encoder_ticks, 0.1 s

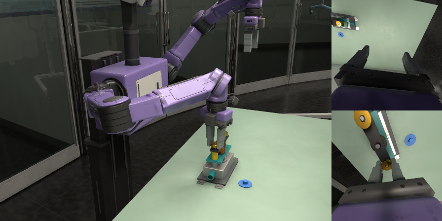R joints 102 46 90 107 -40 -118 -159, 475 -158 133, 0 0 -100, 98 -19 0, 27. L joints 153 34 54 76 9 -139 86, 476 242 393, 0 0 -100, 0 100 0, 94. Torso joints 683. Base. Camera 793 -1079 609, -45 82 -35, 88 47 -3
3203,2575,3074,3262,1588,710,243,27,3784,2440,2667,2908,2147,463,3025,94,683,0,0,2048

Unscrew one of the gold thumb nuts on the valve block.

3202,2576,3074,3262,1588,709,240,23,3785,2439,2667,2908,2148,463,3025,94,683,0,0,2048
